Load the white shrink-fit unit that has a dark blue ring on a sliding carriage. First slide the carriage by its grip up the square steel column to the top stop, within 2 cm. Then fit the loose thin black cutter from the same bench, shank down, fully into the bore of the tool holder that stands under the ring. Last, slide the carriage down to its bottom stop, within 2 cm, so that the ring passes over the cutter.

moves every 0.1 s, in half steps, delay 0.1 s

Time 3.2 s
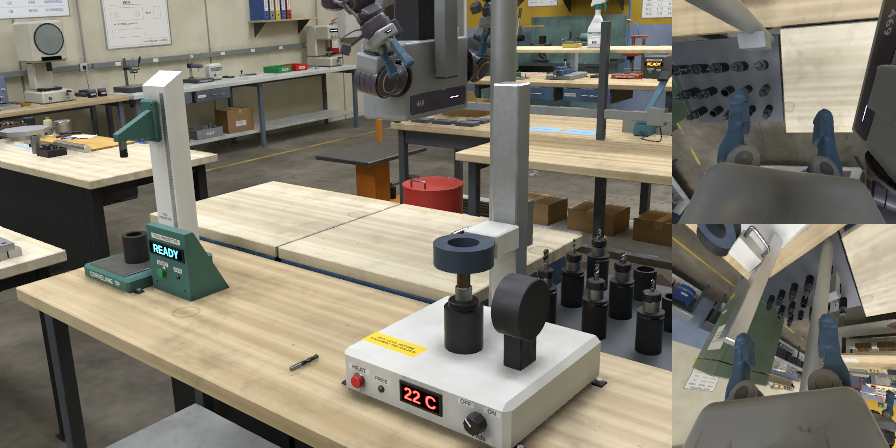C516 R535536676548586485467534588072e528482736 L601535757488597479452513587072e631488823

hold
B498496500
B494485500
B488470500
B482457500
B478448500
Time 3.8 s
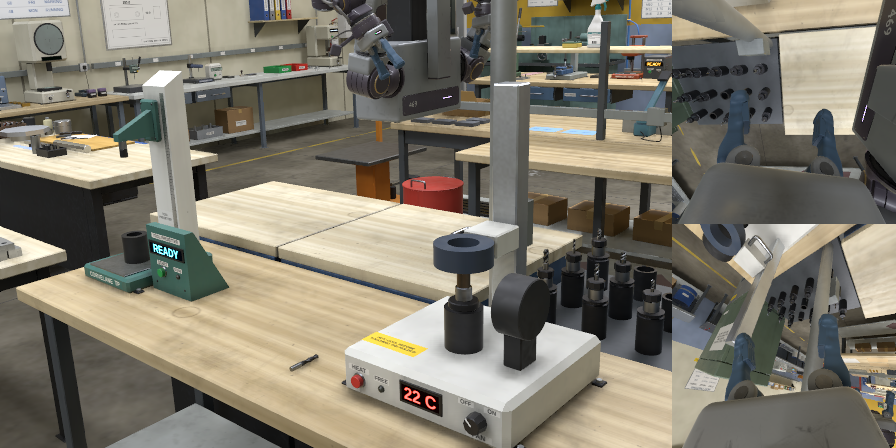C516 R525536671548586485467534588072e518482731 L590535752488597479452513587072e621488818

B477446500
B479449500
B482457500
B487469500
B493484500
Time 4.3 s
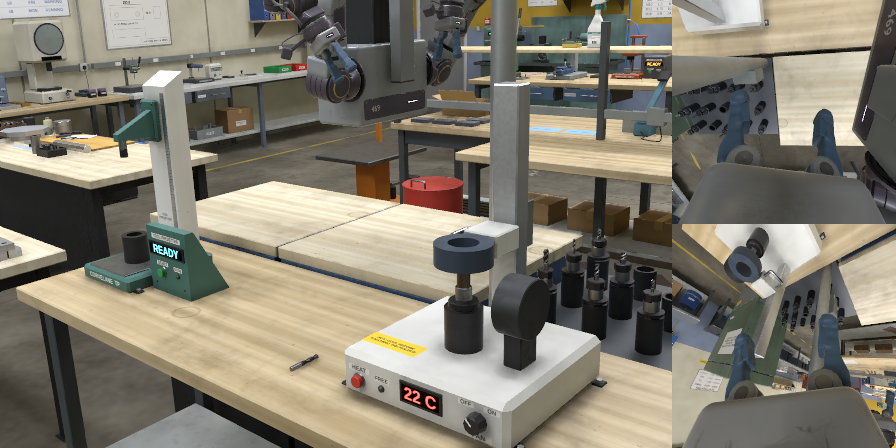C516 R501536660548586485467533588072e494482721 L566535741487597479452513587072e597488807

hold
hold
hold
hold
hold
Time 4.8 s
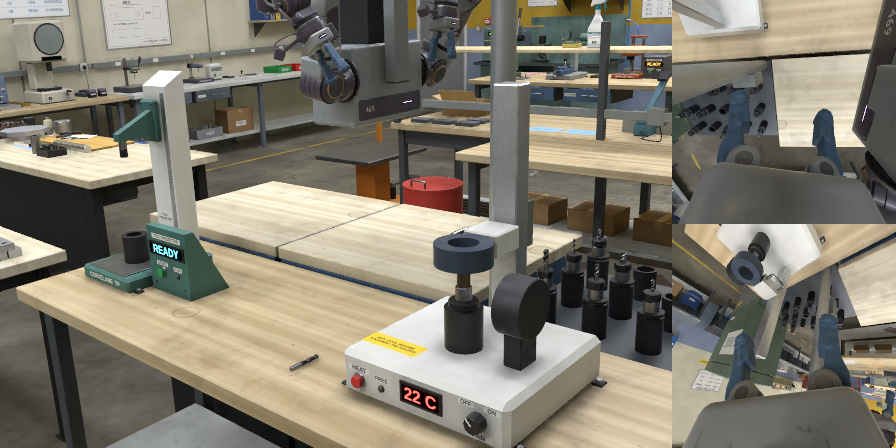C516 R500536660548586485467534588072e493482720 L566535741488597479452513587072e596488807

hold
R502502498
R511512491500498498500
R524528481502496496500e501506478
R544552467503494492500e500510464
R561574457503492490500e500516450
R578600451503490488500e501524436
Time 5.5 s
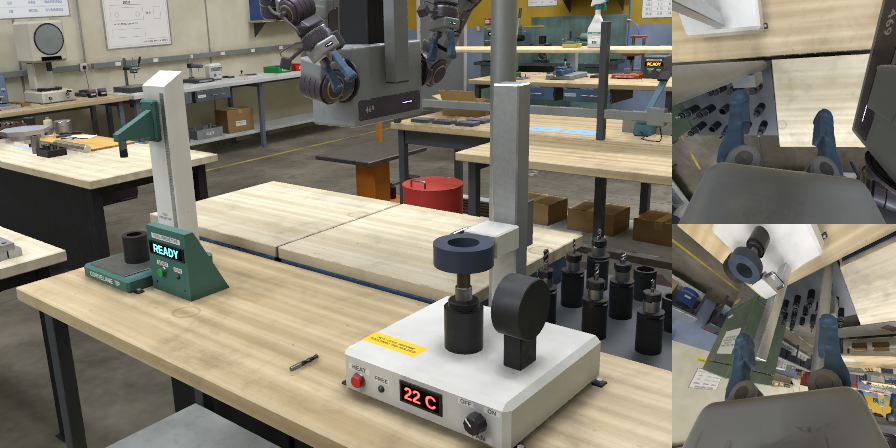C516 R506543655552585488466533588072e493483715 L565535741488597479452513587072e596488807

R594624452503490488500e501532424
R605644458502490486500e502542414
R614662473499490488500e500552409
R616672489497490488500e497562407
R616674507493492491500e492572409
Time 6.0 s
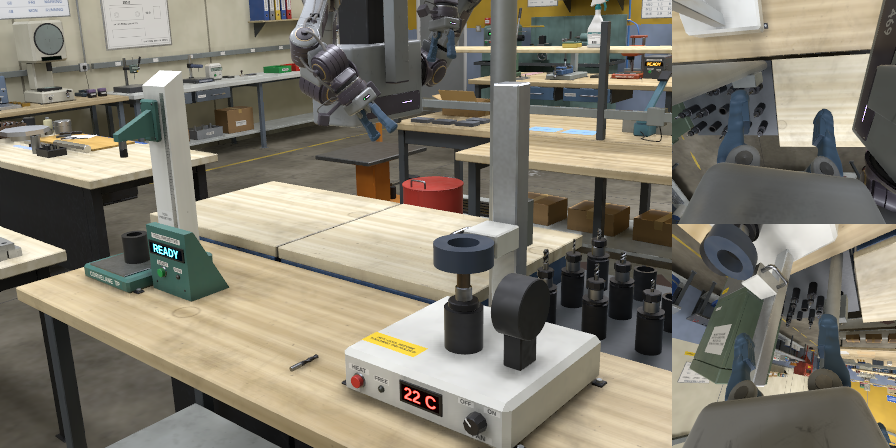C516 R528573647560580495461534586072e493493696 L565535741488597479452513587072e596488807

R610666523487492492500e486578414
R602652538482492496500e481584421
R592630545476494499500e474588431
R579604545472494501500e467590440
R564576538465496504500e461588449
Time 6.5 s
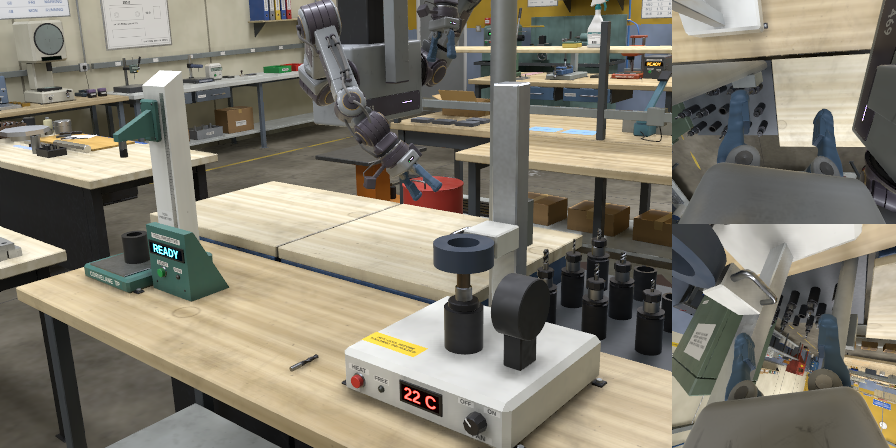C516 R550604654563577490458545579072e489511680 L565535741488597479452513587072e596488807

R548550524461496506500e456586459
R531526510459498507500e453580468
R517508494457498509500e454574477
R502492482458500511500e455566485
R491484471460502514500e455556491
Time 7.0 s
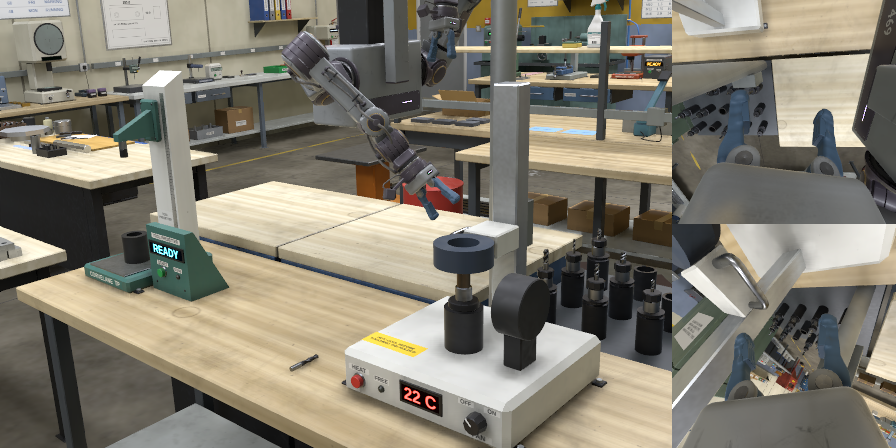C516 R557611656559575469453563562072e480527673 L565535741488597479452513587072e596488807

R484478468464504512500e462546496
R481478470470504513500e468536498
R481482474477504509500e474526501
R486488480483502508500e486516500
R491494489e492508501
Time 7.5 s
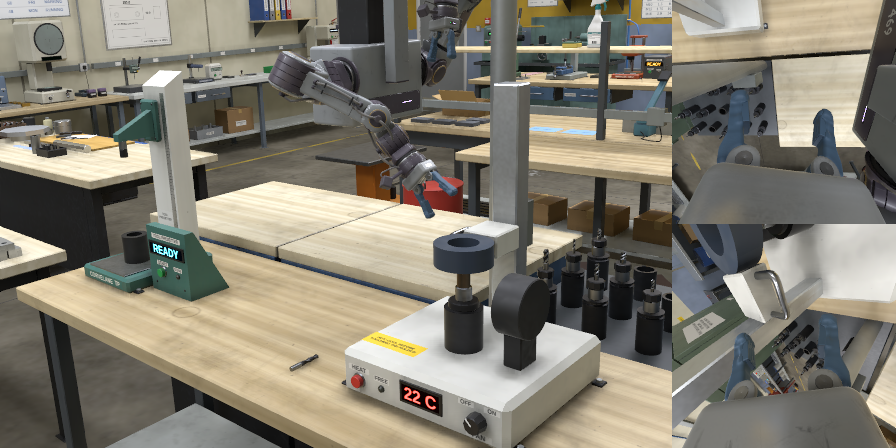C516 R553607650553571454449570550072e474534672 L565535741488597479452513587072e596488807

hold
hold
hold
R512518487500500500460
R525538473
R539560458
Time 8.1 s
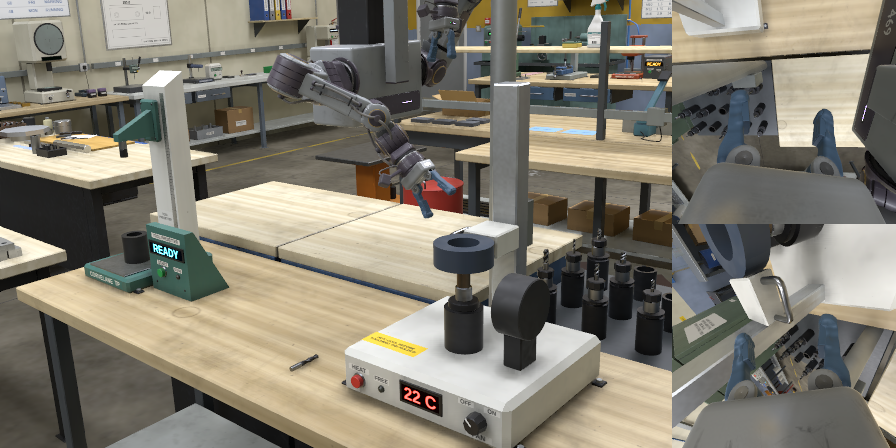C516 R553607649552571451448571548072e474535672 L565535741488597479452513587072e596488807

R544568453
R539564456
R532552465
R520532480
hold
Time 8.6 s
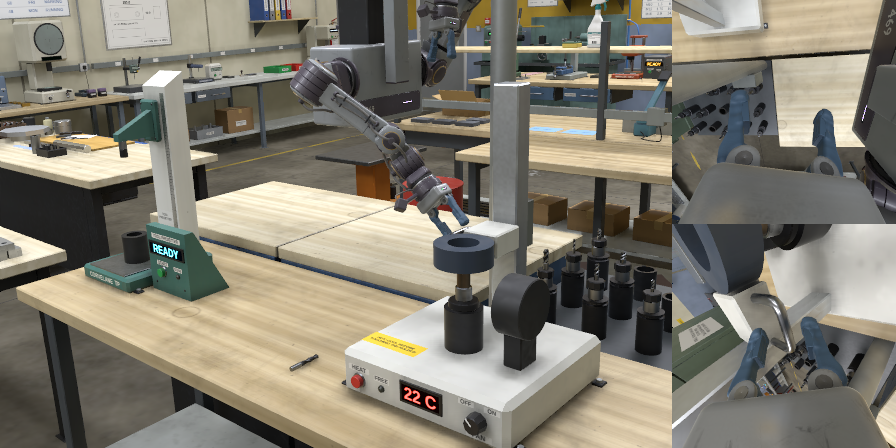C516 R561620640551571452448571548033e487539670 L565535741488597479452513587072e596488807

hold
hold
R500502500500500500468
hold
hold
hold
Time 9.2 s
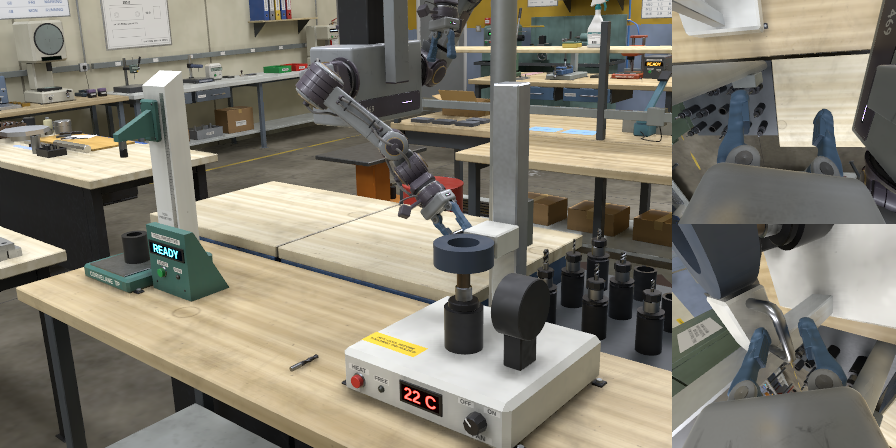C516 R562622639552571452448571548027e489541670 L565535741488597479452513587072e596488807

hold
hold
hold
hold
hold
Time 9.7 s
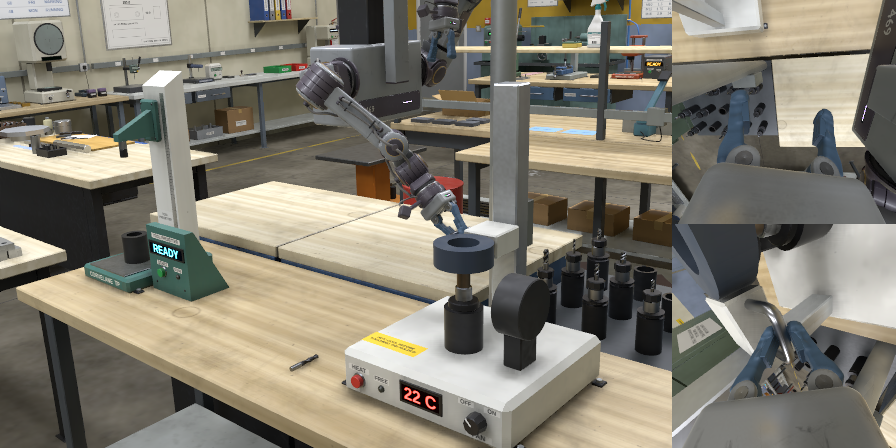C516 R562622639551571452448571548006e490541670 L565535741488597479452513587072e596488807

hold
R498490500
R498472500
R498446500
R500408500
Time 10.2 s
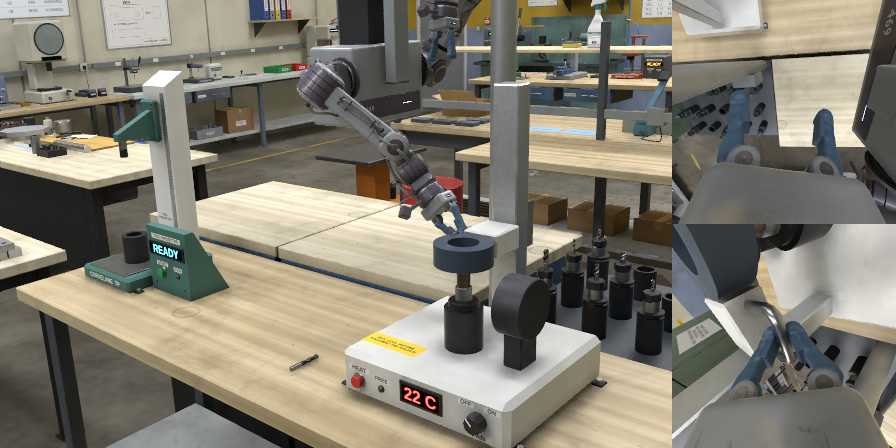C516 R562620639551571452448570549005e489540670 L566535741488597479452513587072e596488807

R500384500
R498362502498500498500
R498360502
R496372502
R498396502
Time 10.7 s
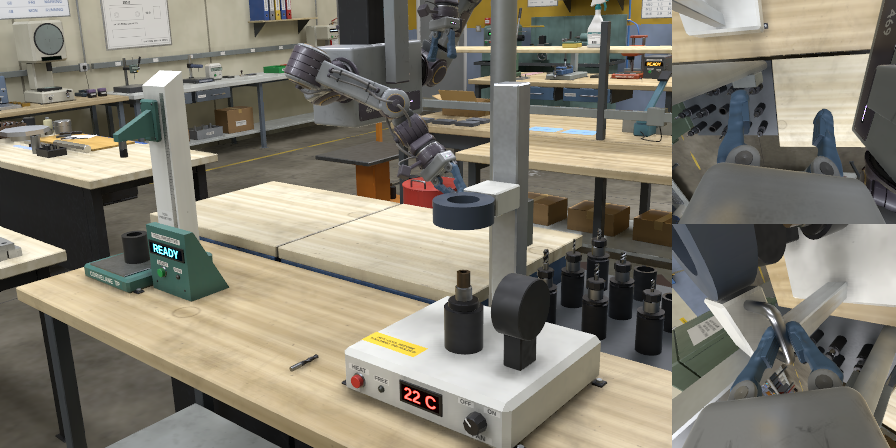C516 R562595639551571452448570549005e482528672 L566535741488597479452513587072e596488807

R498420502
R498438502e489490505
R498454502e492496503
R496464502e494498501
R496474502e496496502
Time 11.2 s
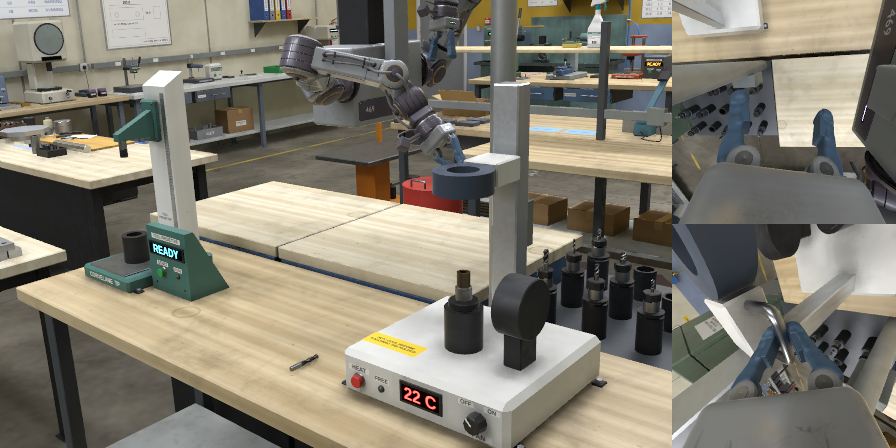C516 R562585639551571452448570549005e480525674 L565535741488597479452513587072e596488807

R496476502e498494502
Re498494502
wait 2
R500492498498500498518
hold
R500492500
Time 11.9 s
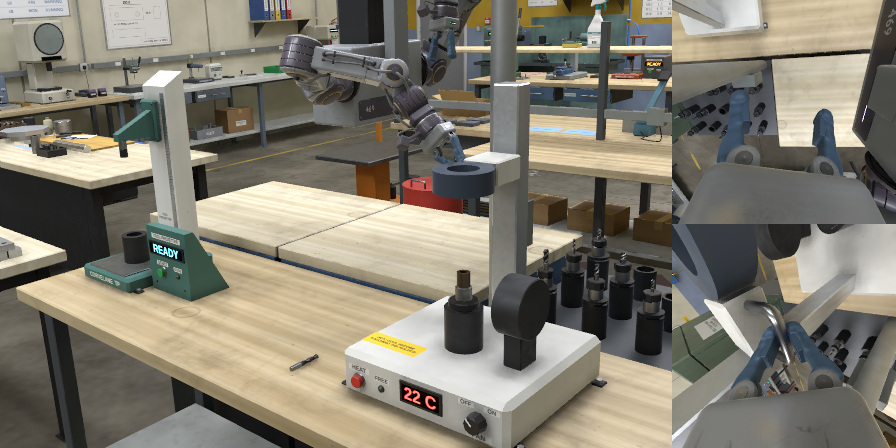C516 R562585639551571452448570549005e480525674 L565535741488597479452513587072e596488807

R496494504
R482484516500496502500
R465470528497488506500
R437476539494468515500
R419500543493446525500
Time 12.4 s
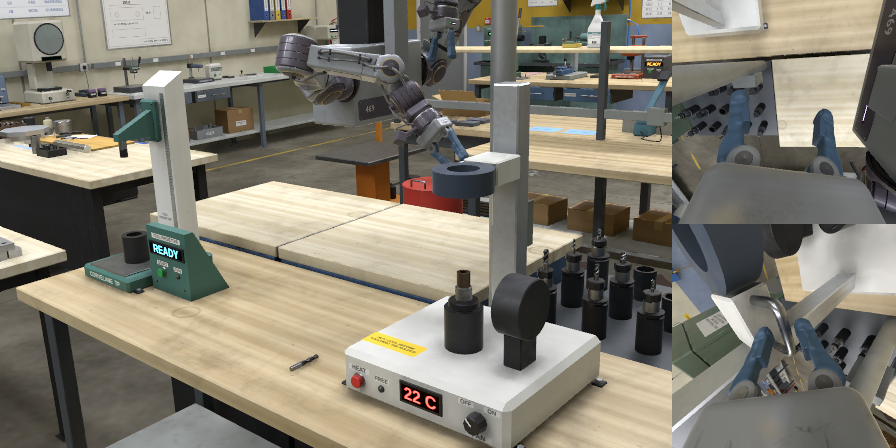C516 R559580642552571453446570546024e473524675 L565535741487597479452513587072e596488807

R411540536490428533500
R414574526490418537500
R418596517488414539500
R418604513488412539500
R416604511488412539500
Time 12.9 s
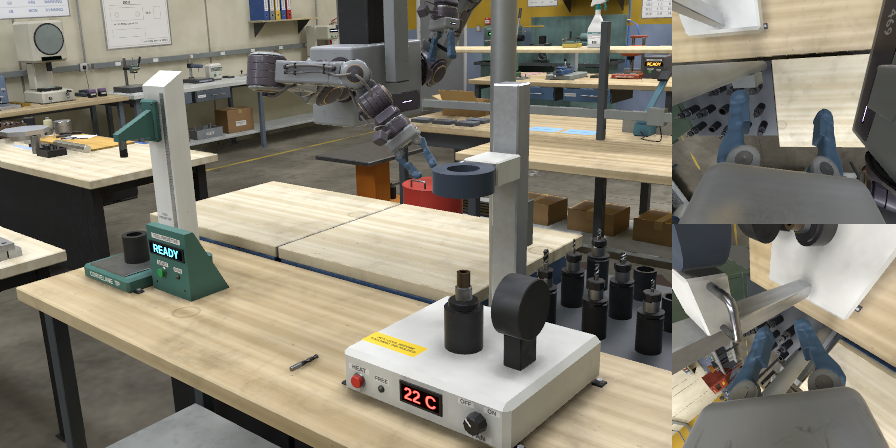C516 R541591648553581475417555503024e457535679 L565535741487597479452513587072e596488807

R416604509490414539500
R415604508488414539500
R415604508488414539500
R415602508488414539500
R415600506488414539500
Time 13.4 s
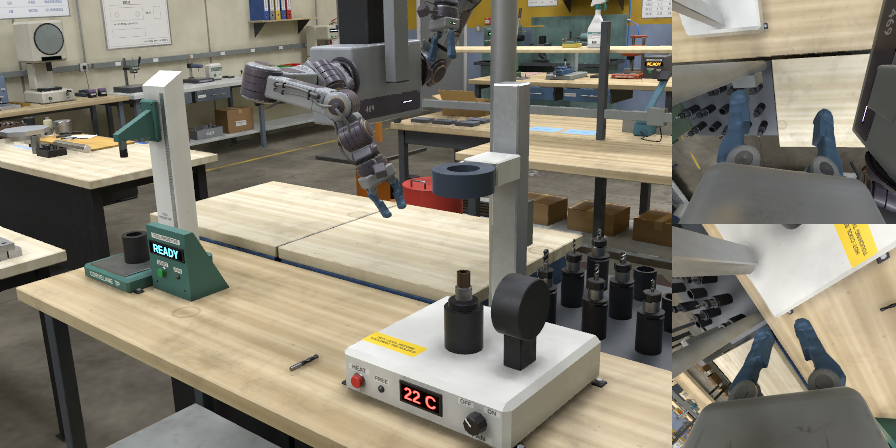C516 R526611649540592495419532451024e457538679 L565535741488597479452513587072e596488807

R415600504488414539500
R413600504486414539500
R413600504486414539500
R413598504486414539500e557514478
R415598502485414541500e561526479
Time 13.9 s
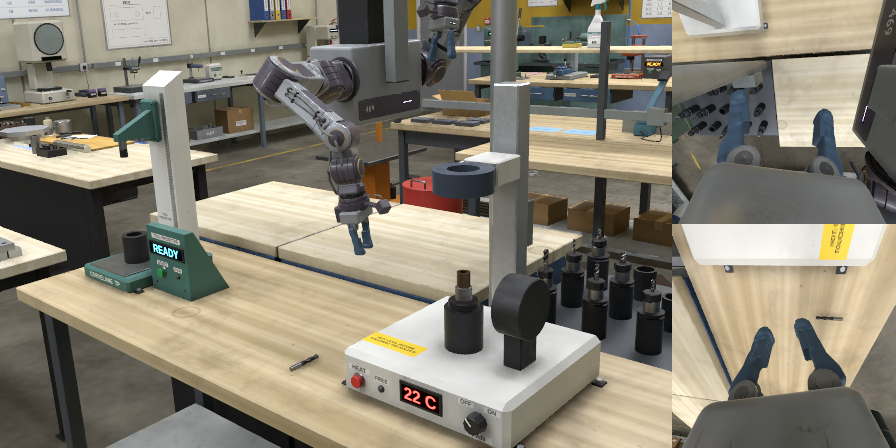C516 R506635650510599502464506407024e469537673 L565535741488597479452513587072e596488807

R415598502485414541500e563532481
R415598502486414539500
R415600500486414539500
R416606494486414539500
R419614489486416537500
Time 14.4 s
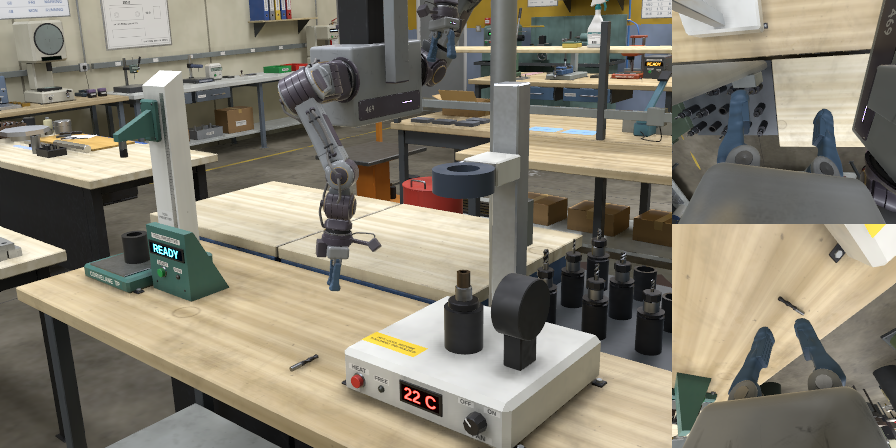C516 R489654651485599492520495402024e480544670 L565535741488597479452513587072e596488807

R428616482488424533500
R438614477489436527500
R457596475490452519500
R472574479492466513500
R485544486
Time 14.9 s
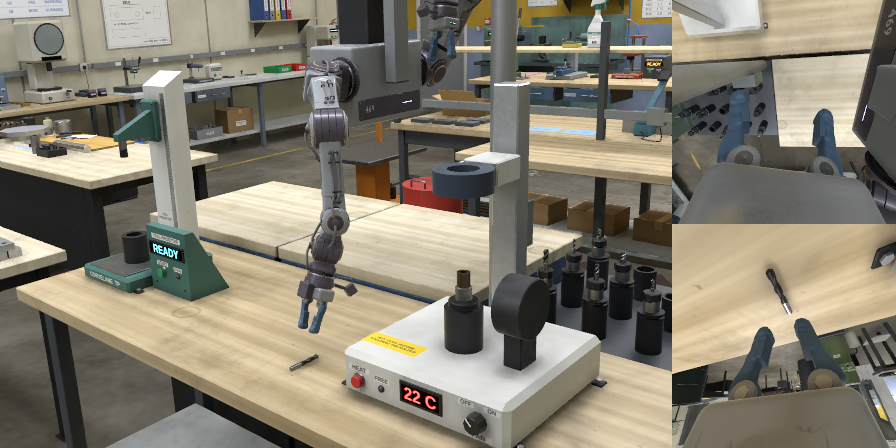C516 R474679646472592472569500428024e494571675 L565535741488597479452513587072e596488807

hold
hold
R502500498498500500500
hold
hold
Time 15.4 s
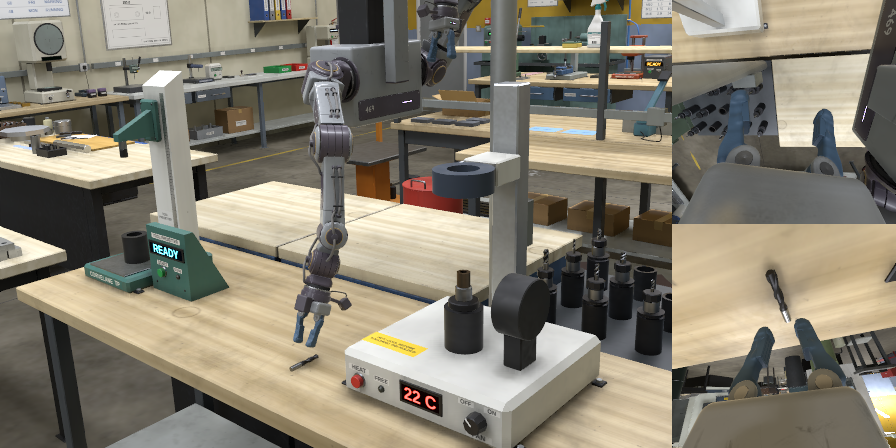C516 R473683645471591469573500432024e495574677 L565535741488597479452513587072e596488807

hold
R500518498
R500536498
R500548500500502500500
R500548500
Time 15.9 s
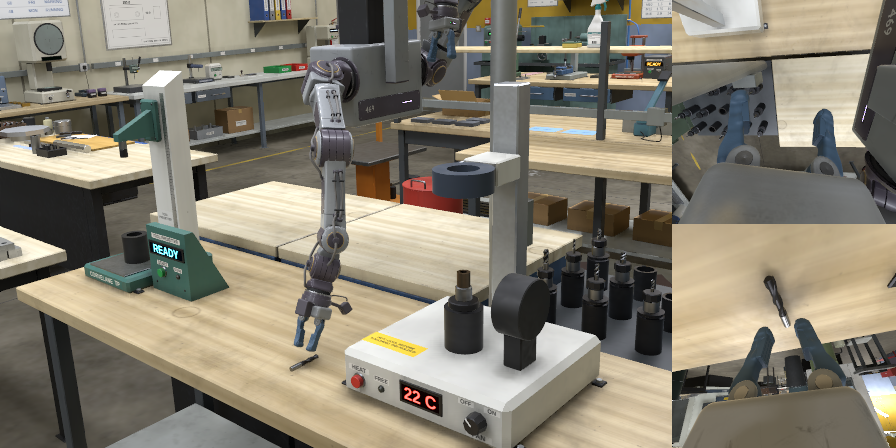C516 R473688645471591469573500432024e495580680 L565535741488597479452513587072e596488807

R500540500
R502530500
R500520500
R500512500
R500508500
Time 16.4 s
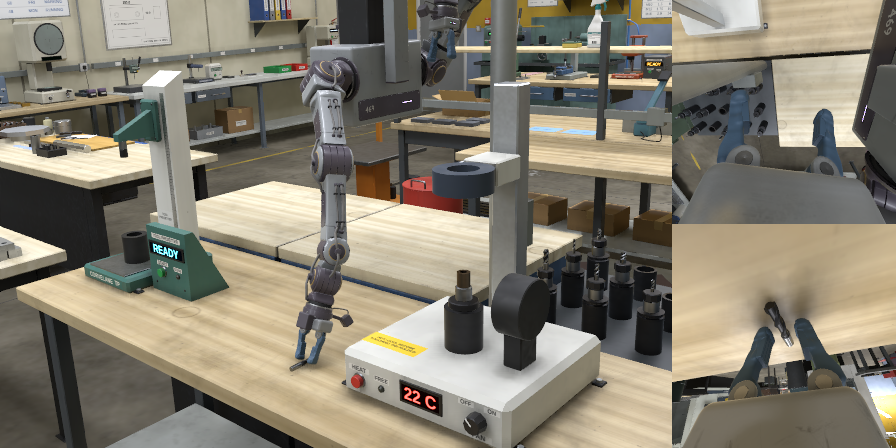C516 R473694645471591469572500431024e494588686 L565535741488597479452513587072e596488807

R500506500
hold
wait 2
R500502500500500500490
R500502500500500500490
R500502500500500500490
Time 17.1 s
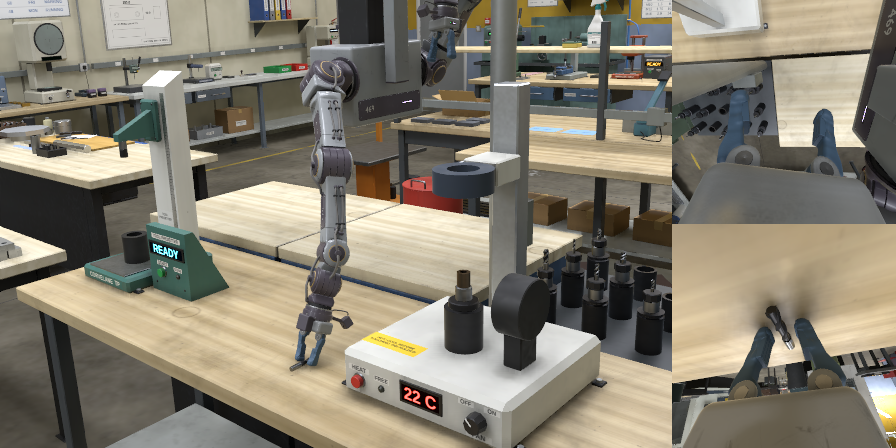C516 R473695645471591469572500431024e494589687 L565535741488597479452513587072e596488807

hold
R500502500500500500478
hold
hold
hold
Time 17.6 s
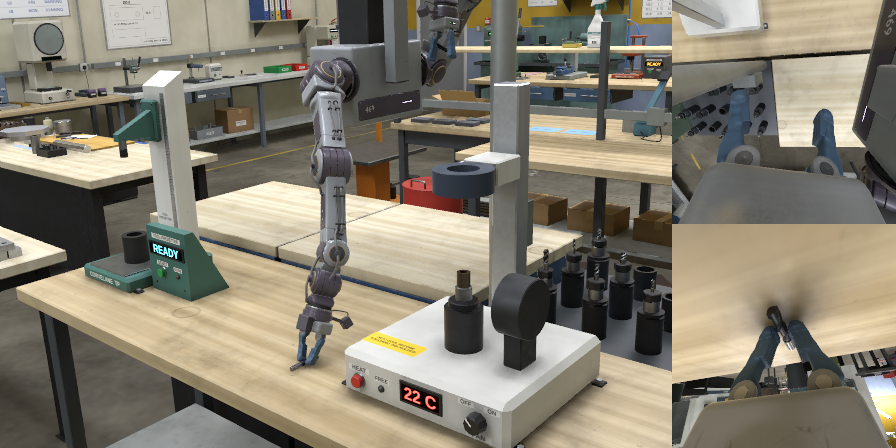C516 R473695645471591469573500431011e494590687 L565535741488597479452513587072e596488807

hold
hold
hold
hold
R504470496501504494500
R509436495502508486500e490406428
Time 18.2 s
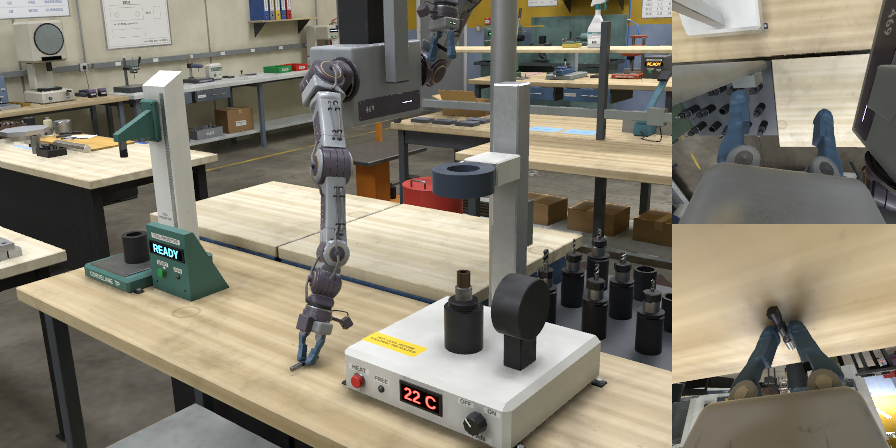C516 R473695645471591469573500431010e494590687 L565535741488597479452513587072e596488807

R517392488503516476500e470356406
R527366489508520467500e443332417
R546354487509528455500e416326442
R560354483510532447500
R575366478511536439500
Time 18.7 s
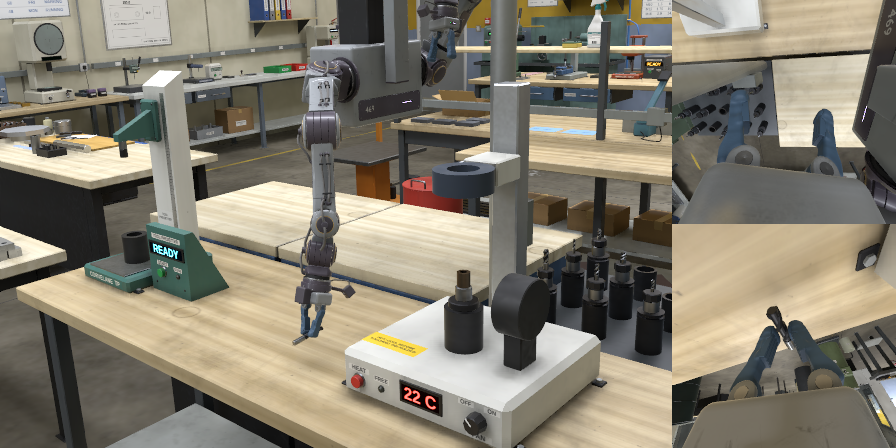C516 R477674643484595473564490424010e487562672 L565535741488597479452513587072e596488807

R584380473511538435500
R590394470512540433500
R594406468512540433500
R596414467512538433500e431492526
R597420463512538433500e443508524
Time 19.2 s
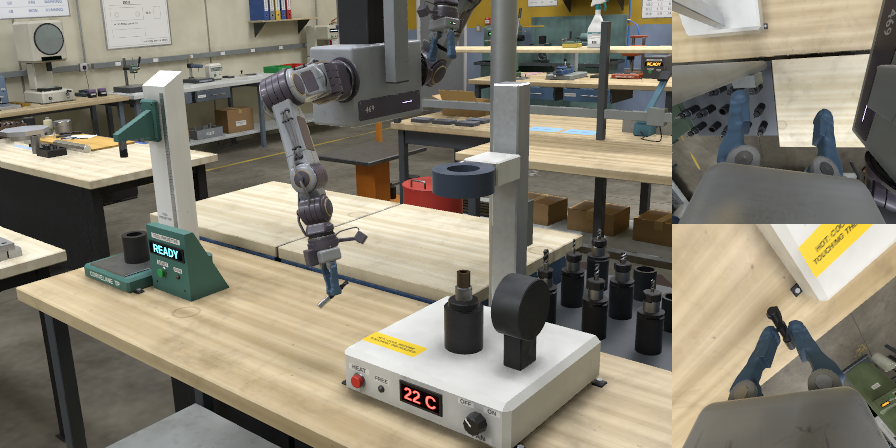C516 R496647636525595480528473408010e464542675 L565535741487597479452513587072e596488807

R595422461512540433500
R595422461512540433500
R595420461510540433500
R593420460510540433500
R596420457510540433500
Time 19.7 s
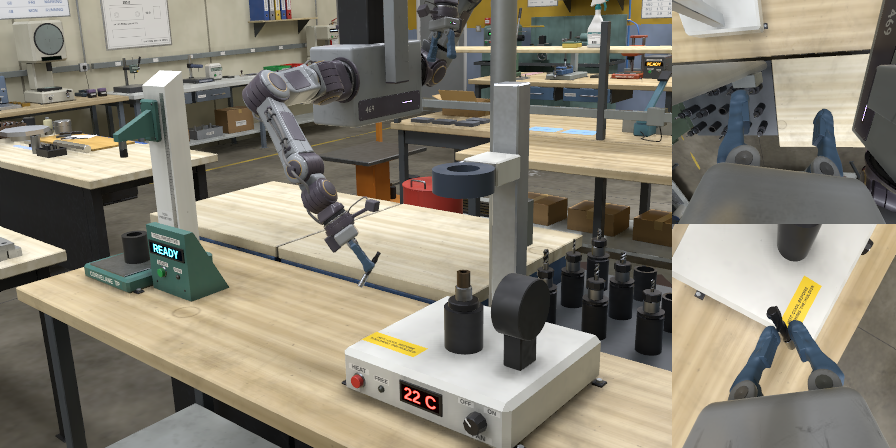C516 R516631629560576475488477403010e458545677 L565535741488597479452513587072e596488807

R600422453509540435500
R613426444509536439500
R626436440508532447500
R634454435505522460500
R630474436503514474500
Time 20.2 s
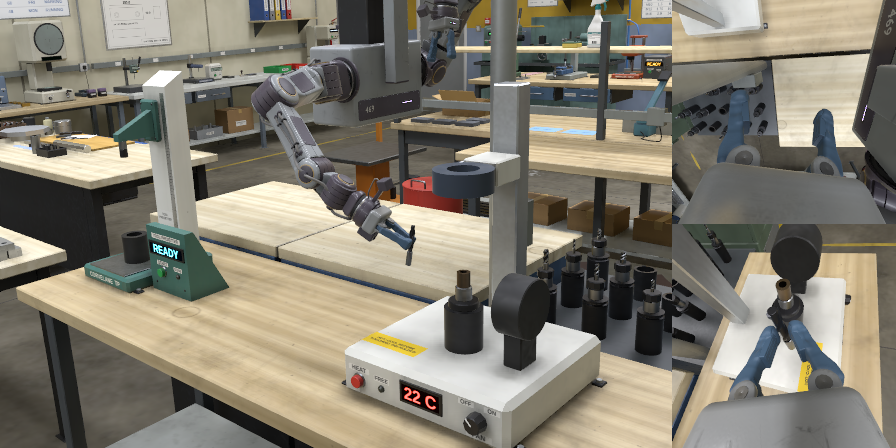C516 R539616617578548460457496410010e470548673 L565535741488597479452513587072e596488807

R611488446
R585496459
R551504476
R525510489
R506512497500502500500
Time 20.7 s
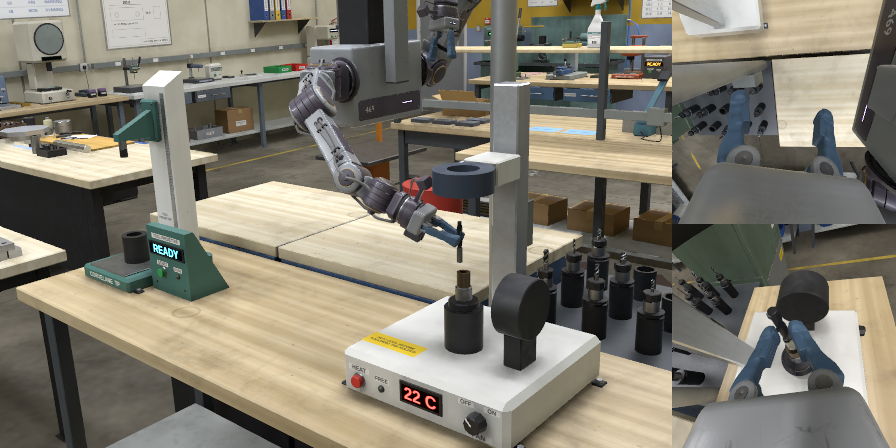C516 R558614608580542458453500412010e487554670 L565535741488597479452513587072e596488807

R500512498
hold
R500506500
hold
hold
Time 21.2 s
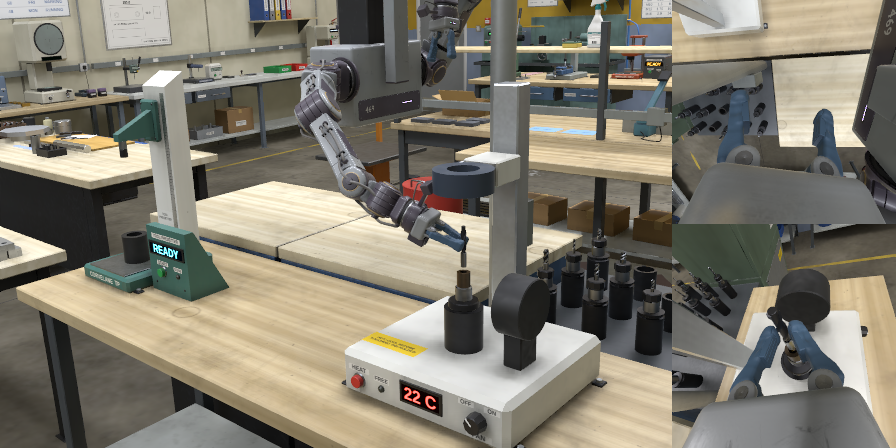C516 R558616608580542457453500412010e487556671 L565535741488597479452513587072e596488807

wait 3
R500502500
R500508500
R502512500
R500514500
R500512500
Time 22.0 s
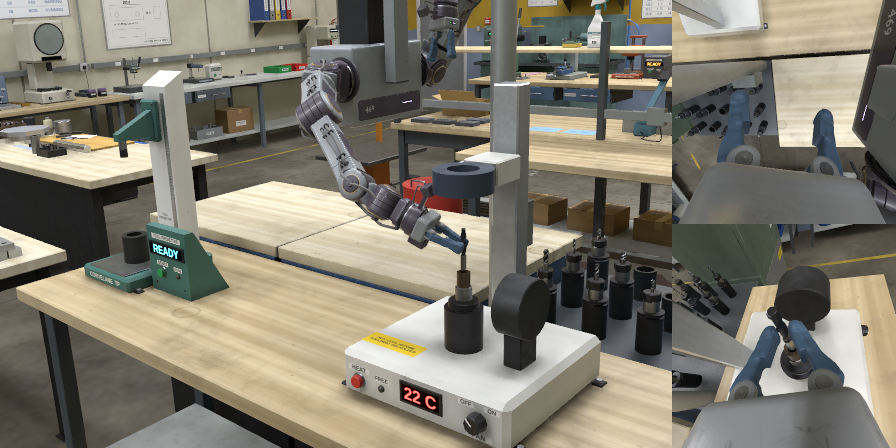C516 R558618608580542457453500412010e488557671 L565535741488597479452513587072e596488807

R500512500
R500514500
R500514500
R500514500
R500514500
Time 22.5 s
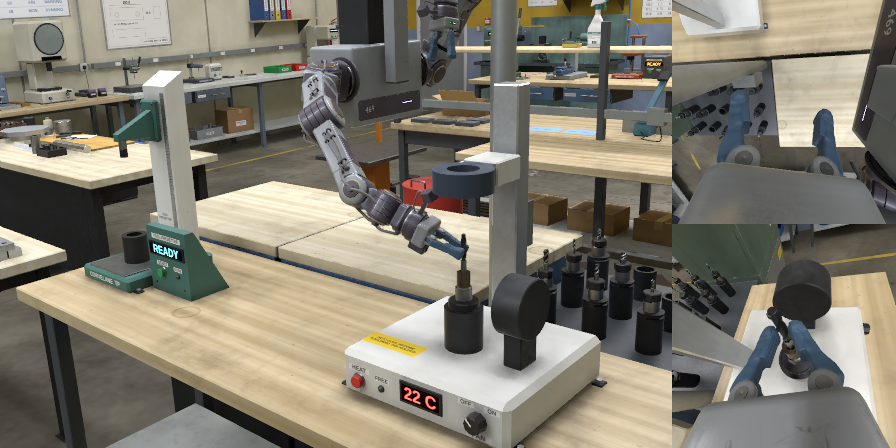C516 R558621608580542457453500412010e489559671 L565535741488597479452513587072e596488807

R500512500
R500514500
R500514500
R500514500
R500514500
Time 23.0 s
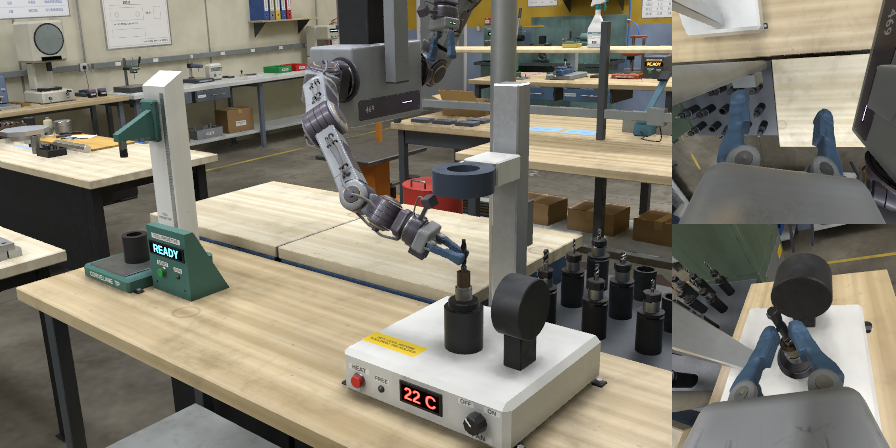C516 R558624608580542457453500412010e491563672 L565535741488597479452513587072e596488807

R500512500
R500514500
R500512500
R500512500
R500510500
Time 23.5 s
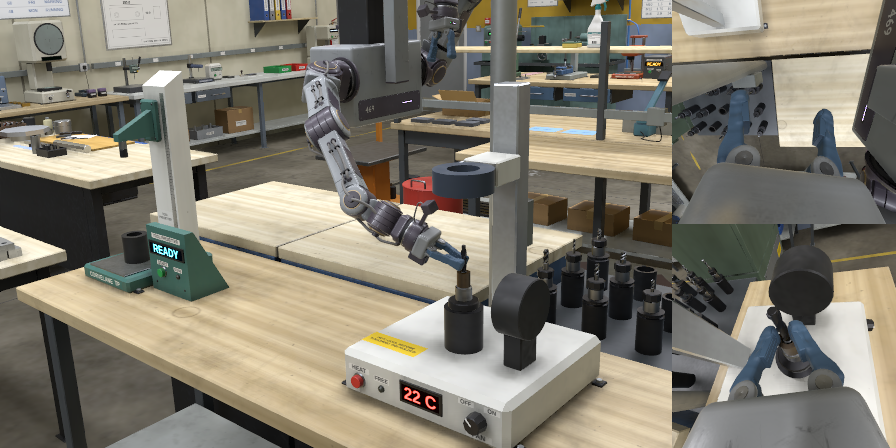C516 R558626608580542457453500412010e492566673 L565535741488597479452513587072e596488807

R500500500
hold
hold
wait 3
R500500500500500500522
hold
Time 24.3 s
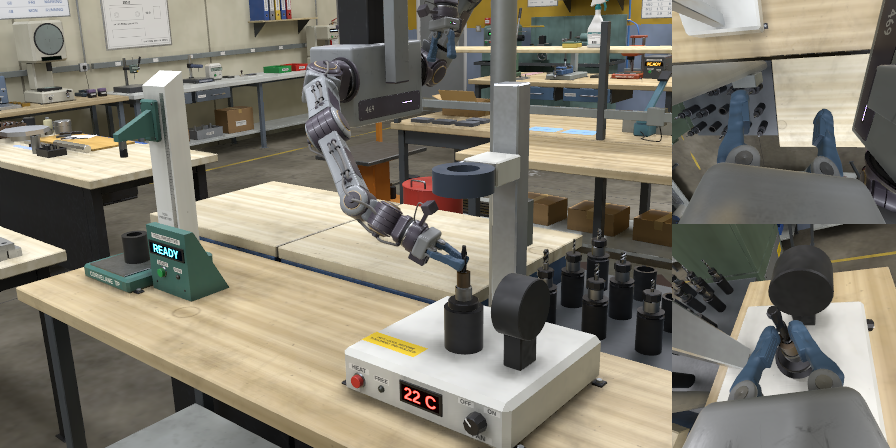C516 R558626608580542457453500412010e492566673 L565535741488597479452513587072e596488807

hold
hold
hold
hold
hold
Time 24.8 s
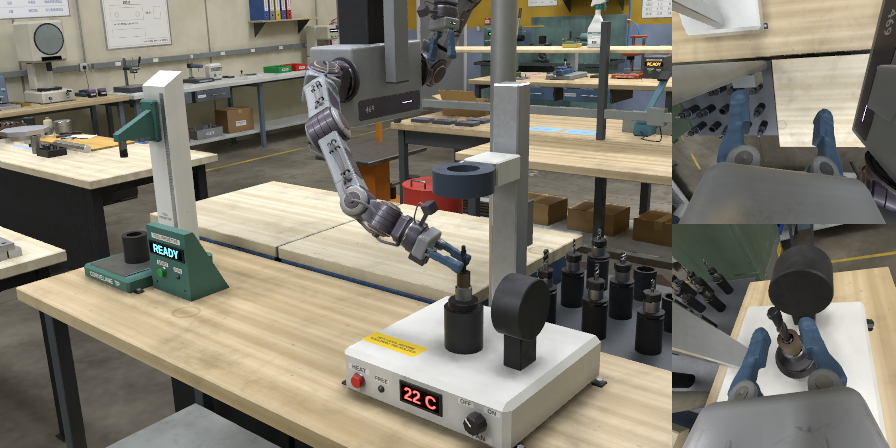C516 R558626608580542457453500412033e492566673 L565535741488597479452513587072e596488807

R485494508498498502500
R459486522495496506500
R425472540491492511500
R399460557486488517500
R401440573477482528500
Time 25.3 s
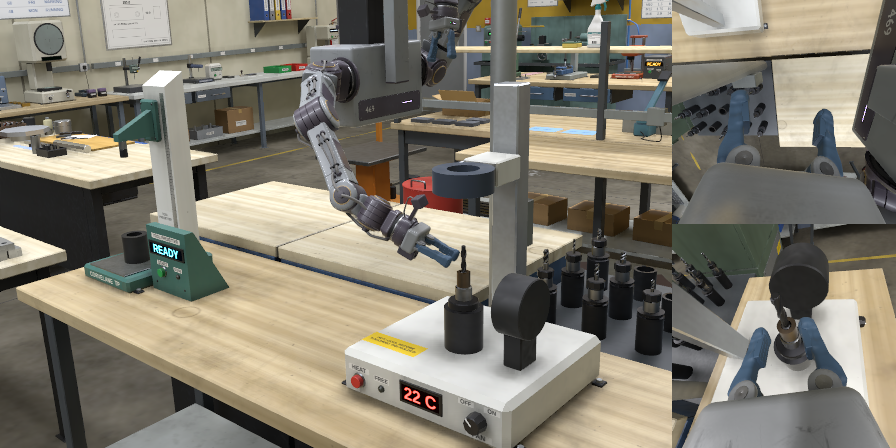C516 R549622613579544458456493411033e482555671 L565535741487597479452513587072e596488807

R424420582467474539500e357406534
R468404585459466546500e364432549
R504398585456460549500
R531396580454456553500
R540394573453456555500
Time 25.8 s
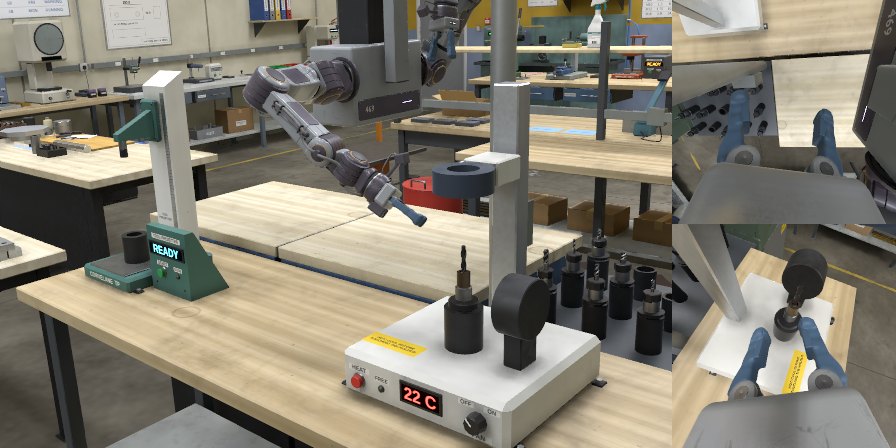C516 R541604629572556459483458411033e456541679 L565535741487597479452513587072e596488807

R539394567451458555500
R537392563449460555500
R538396559449462555500
R542402553449462557500
R555434532456466551500
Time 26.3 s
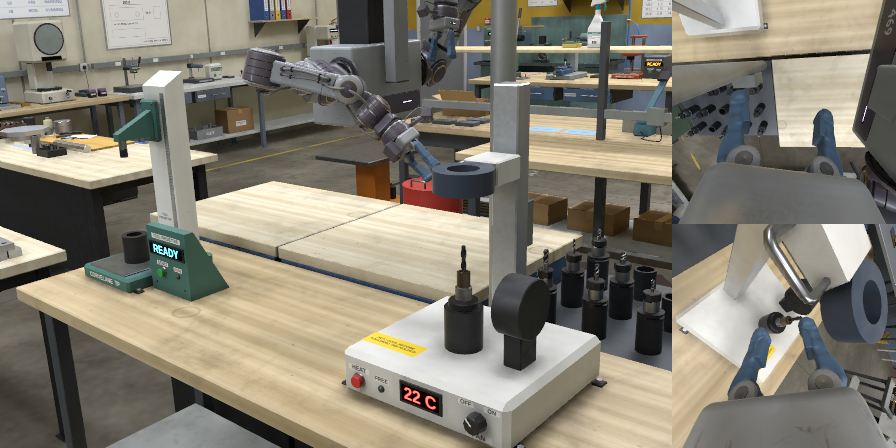C516 R549582643560567456529431433033e461525679 L565535741488597479452513587072e596488807

R572476504463472544500
R574518482475480529500
R563540473
R541538476
hold
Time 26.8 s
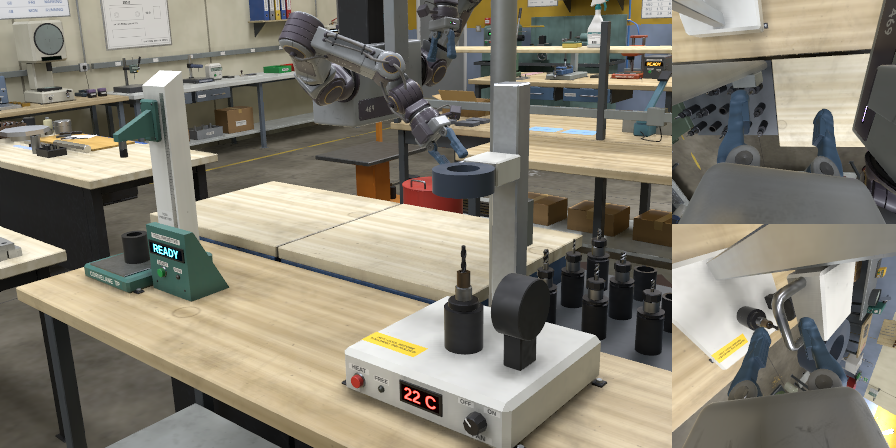C516 R562583641551571452551429451033e483514678 L565535741488597479452513587072e596488807

hold
hold
R500500498500500500468
hold
hold
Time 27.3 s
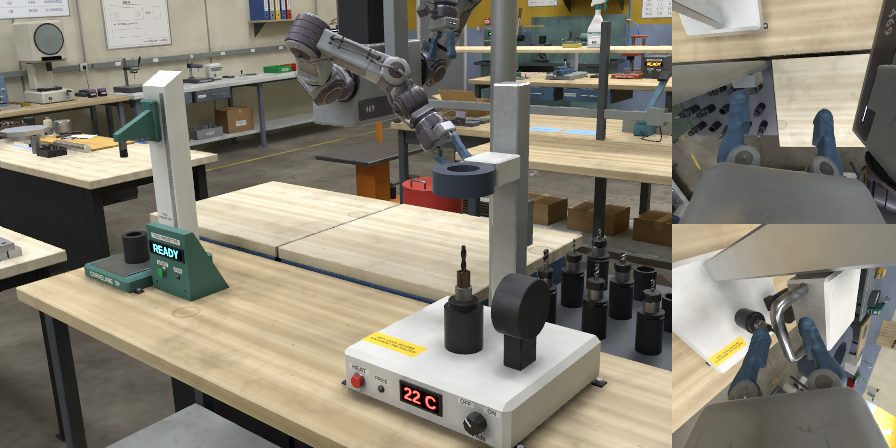C516 R563584640552571452551429451025e484514677 L565535741488597479452513587072e596488807

hold
hold
hold
hold
hold
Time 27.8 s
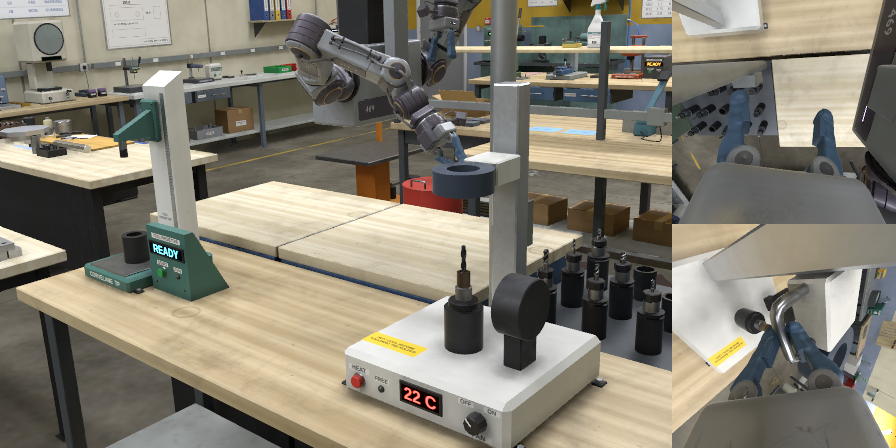C516 R563585640551571452551429451005e485515677 L565535741488597479452513587072e596488807

hold
R500512500
R500538500
R500574500
R500606500
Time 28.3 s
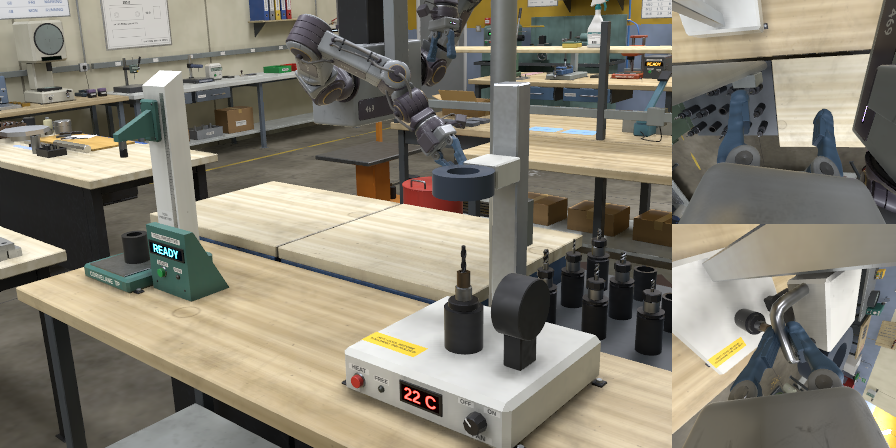C516 R563590640552570451551429452005e486517676 L565535741488597479452513587072e596488807

R500624500
R500634500
R498636500
R498634500
R498624502e544582489
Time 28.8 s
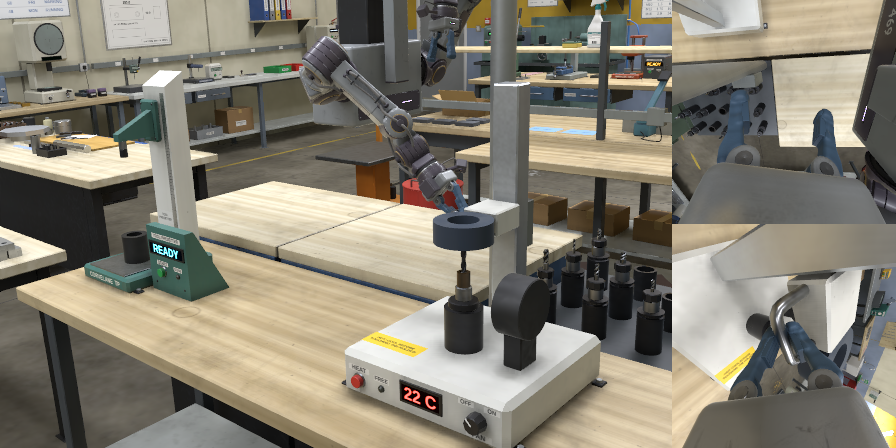C516 R563614639552570451551429452004e494527672 L565535741488597479452513587072e596488807

R498610502
R498584502
R498562502
R498540502
R498528502
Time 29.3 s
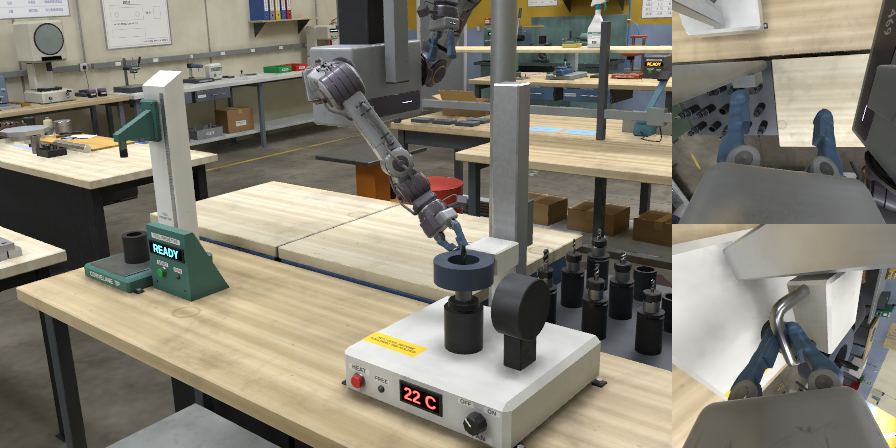C516 R564633639552570451551429452002e502543671 L565535741488597479452513587072e596488807

hold
R498510502
hold
hold
R498502502500500502534
R496500502
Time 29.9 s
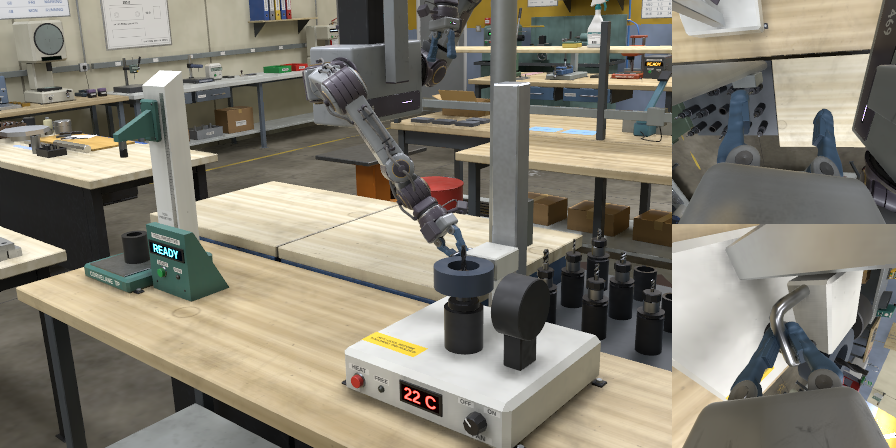C516 R564635639552570452551429452002e503544671 L565535741488597479452513587072e596488807

hold
R496494504
R487482511
R475464525
R459444538e442454495
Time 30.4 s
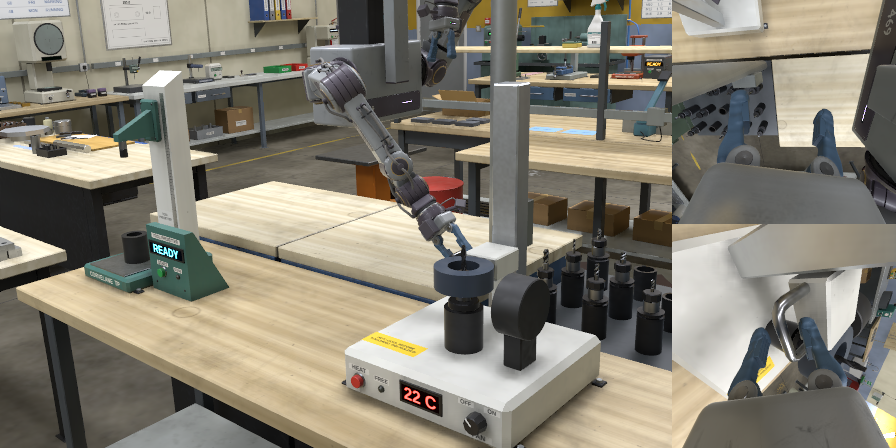C516 R562634640552571451552429452037e502543671 L565535741488597479452513587072e596488807

R448430548
R442426552
R446428552
R455440545
R466454536
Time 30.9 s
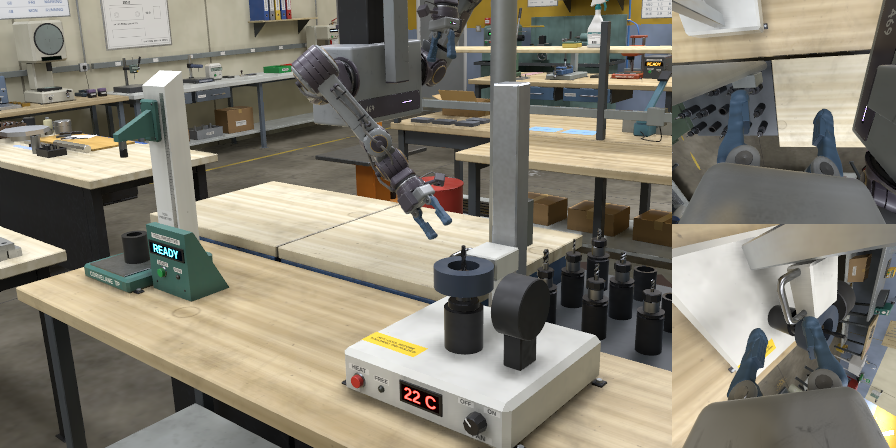C516 R550618651552571451552429452040e484530672 L565535741487597479452513587072e596488807

R479472522
hold
hold
hold
hold
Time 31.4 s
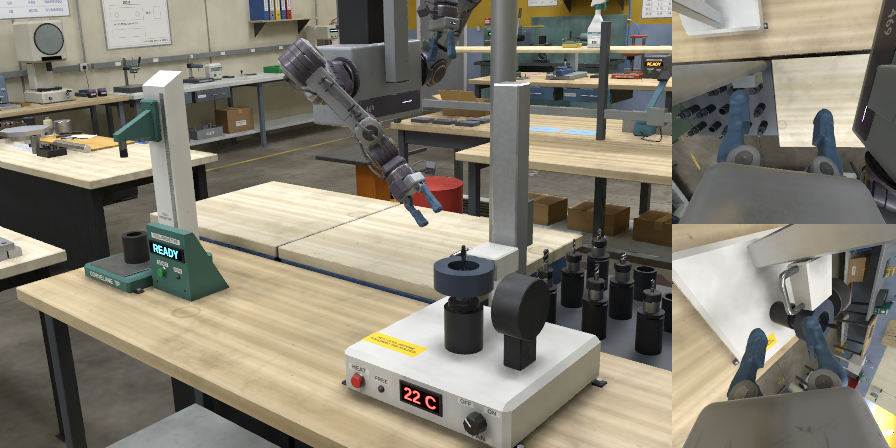C516 R548614654551571451552429452040e480528673 L565535741488597479452513587072e596488807

hold
hold
hold
hold
hold
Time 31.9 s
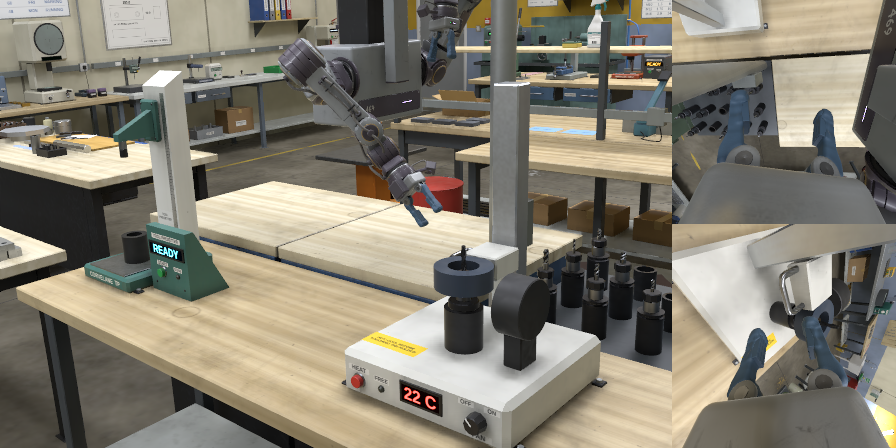C516 R548614654551571451552429452040e480528673 L565535741488597479452513587072e596488807

done
